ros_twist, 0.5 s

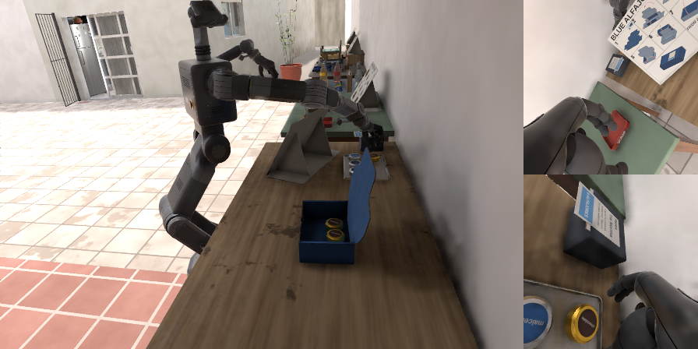R 676 -290 69, 15 -31 -94, 90 43 0, 77, tips 15 1 125, 24 93 125, 7 93 125, -10 40 66, -21 39 60. L 427 312 341, 22 14 -97, -57 82 -1, 44, tips 15 -17 124, 23 -76 125, 6 -76 125, -10 -40 67, -21 -39 59. Base. Camera -364 -1472 664, 33 85 -42, 91 -40 -8

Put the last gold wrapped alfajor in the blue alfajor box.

right_twist: {linear: {x: -0.002, y: -0.006, z: -0.073}, angular: {x: 0.00, y: 0.00, z: 0.00}}
right_gripper: {position: 0.070}
right_thumb: {thumb_x: 0.000, thumb_y: 0.011, thumb_z: 0.000}
right_index: {index_x: 0.000, index_y: -0.007, index_z: 0.000}
right_middle: {middle_x: 0.000, middle_y: -0.008, middle_z: 0.000}
right_ring: {ring_x: 0.000, ring_y: 0.001, ring_z: -0.002}
right_little: {little_x: -0.001, little_y: -0.001, little_z: -0.003}
left_twist: {linear: {x: 0.001, y: 0.000, z: 0.000}, angular: {x: 0.00, y: 0.00, z: 0.00}}
left_gripper: {position: 0.044}
left_thumb: {thumb_x: 0.000, thumb_y: 0.000, thumb_z: 0.000}
left_index: {index_x: 0.000, index_y: 0.000, index_z: 0.000}
left_middle: {middle_x: 0.000, middle_y: 0.000, middle_z: 0.000}
left_ring: {ring_x: 0.000, ring_y: 0.000, ring_z: 0.000}
left_little: {little_x: 0.000, little_y: 0.000, little_z: 0.000}
cmd_vel: {linear: {x: 0.000, y: 0.000}, angular: {z: 0.000}}
